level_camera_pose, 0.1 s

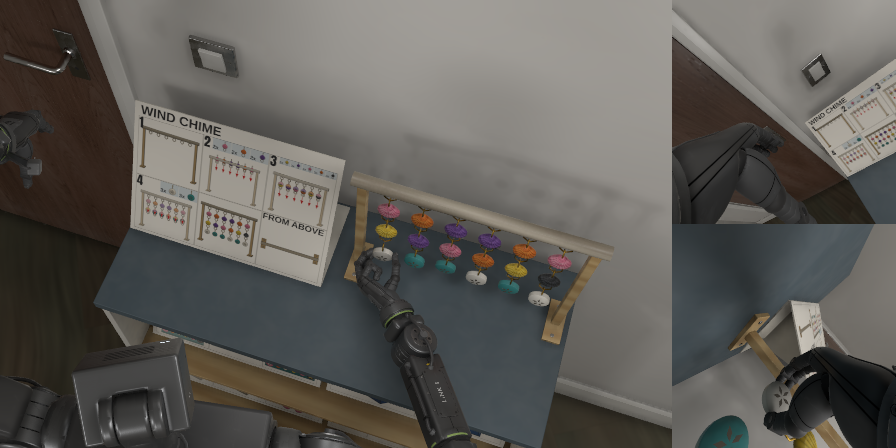R 90 1588 718, 22 -2 98, -95 21 21, 33, tips 12 15 104, 20 61 106, 6 61 106, -8 36 47, -18 35 42. L -467 1218 726, 0 100 0, -15 0 -99, 81, tips 13 10 103, 18 -89 104, 3 -90 105, -11 -90 102, -24 -88 86. Base. Camera 2455, 0 90 44, 100 0 0
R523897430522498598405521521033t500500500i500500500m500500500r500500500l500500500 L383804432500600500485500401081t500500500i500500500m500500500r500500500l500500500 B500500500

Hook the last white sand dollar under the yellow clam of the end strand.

R523897432521497598405521521018t501515497i499493498m500491497
